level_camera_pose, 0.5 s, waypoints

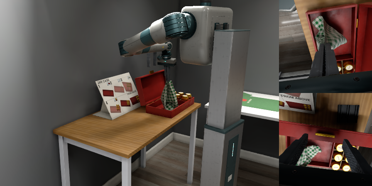R 105 363 2200, 0 100 0, 54 0 84, 87. L 213 430 1937, 10 98 16, -84 0 54, 2. Base. Camera 700, 0 26 96, 100 -1 0
R526591800500600500554500584087 L553607734510598516416500554002 B500500500

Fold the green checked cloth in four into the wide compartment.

L542575729507599510416501554000
